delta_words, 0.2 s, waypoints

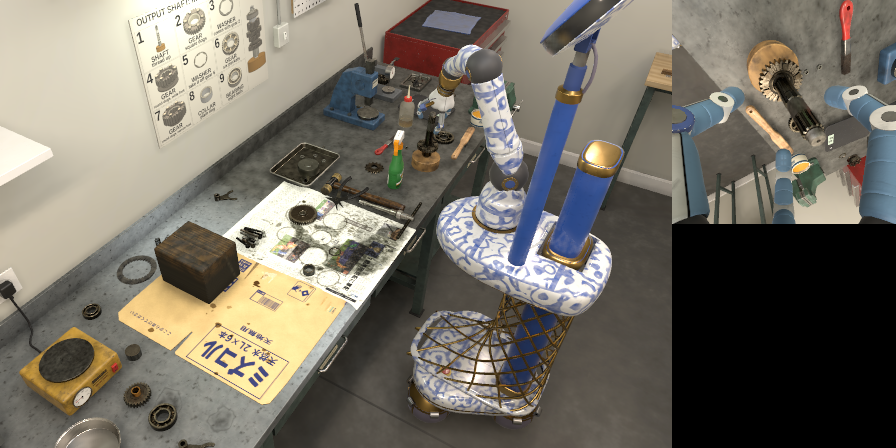R 367 1022 1744, -9 95 30, -8 -31 95, 82, tips 0 -49 147, 43 24 147, -43 24 147. Base. Camera 1248, 1 66 75, 100 -1 0

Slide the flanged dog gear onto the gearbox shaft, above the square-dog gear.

R left 19 up 32 away 22 tipnear 6 cw 7 open 1i500499499m500500500 B500500500
